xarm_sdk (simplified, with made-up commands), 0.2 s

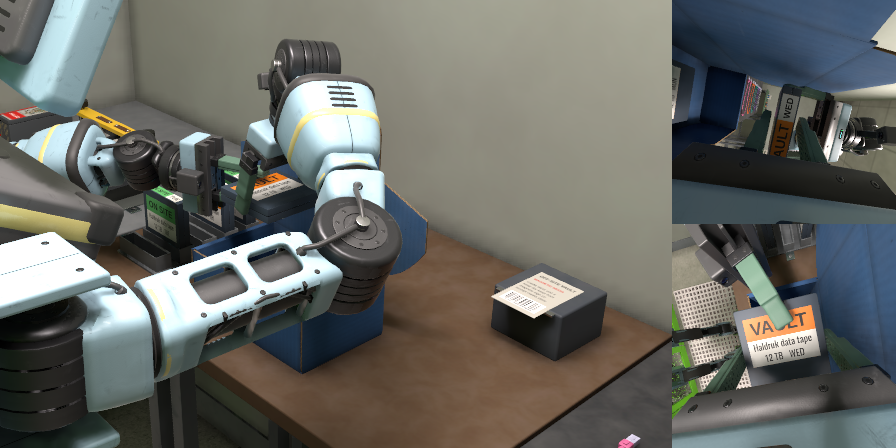R 543 34 205, -1 33 -94, 100 4 1, 101. L 547 74 201, 38 -93 0, 0 0 100, 36. Base. Camera -198 -926 733, 60 67 -43, 75 -66 2
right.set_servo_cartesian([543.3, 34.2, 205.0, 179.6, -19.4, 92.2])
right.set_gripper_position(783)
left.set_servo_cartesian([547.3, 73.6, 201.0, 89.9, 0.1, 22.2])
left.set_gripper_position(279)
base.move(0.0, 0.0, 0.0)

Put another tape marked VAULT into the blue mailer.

right.set_servo_cartesian([543.1, 34.1, 206.1, 179.6, -19.6, 92.2])
right.set_gripper_position(708)
left.set_servo_cartesian([546.7, 87.2, 201.0, 89.9, 0.2, 22.1])
base.move(0.0, -0.1, 0.0)
